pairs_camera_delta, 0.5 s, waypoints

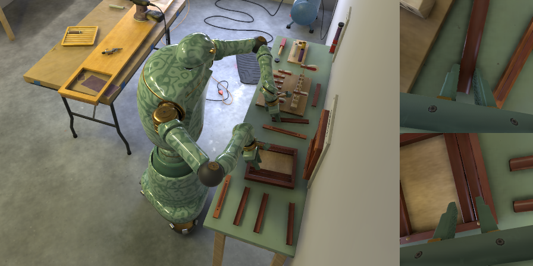R 263 140 1570, 40 69 61, -27 72 -64, 31. L 411 -79 1824, 38 63 68, -9 76 -65, 23. Camera 1361, 0 -65 -76

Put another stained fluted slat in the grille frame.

R: position x=+4 y=+7 z=-36 rotation rx=-1.5 ry=+13.3 rz=+14.1 | L: position x=+0 y=+0 z=-1 rotation rx=+0.0 ry=+0.1 rz=+0.0 grip=-10
